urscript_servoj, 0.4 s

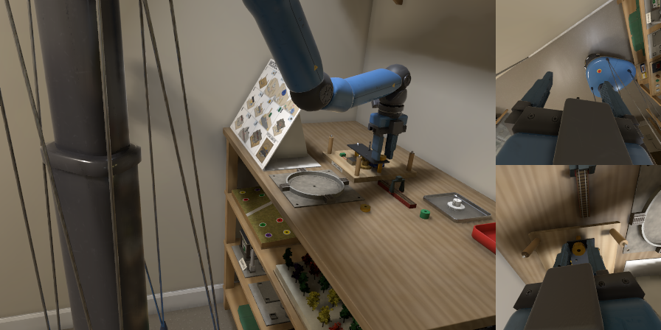R joints 29 26 70 0 -96 107, 528 -469 932, 0 0 -100, -69 73 0, 33. L joints 38 -3 116 0 -114 -38, 338 416 974, 0 0 -100, 0 -100 0, 94. Torso joints 802. Base. Camera -678 -551 1367, 85 36 -39, 40 -92 4
servoj([0.5135, 0.4593, 1.2206, -0.0021, -1.6786, 1.8732]) # right
rq_move(165) # right
servoj([0.6606, -0.0441, 2.0327, -0.0014, -1.9874, -0.6617]) # left
rq_move(0) # left
set_torso([0.802])
set_base([0.000, 0.000, 0.0000])

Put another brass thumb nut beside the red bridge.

servoj([0.5135, 0.4609, 1.2191, -0.0012, -1.6812, 2.7456]) # right
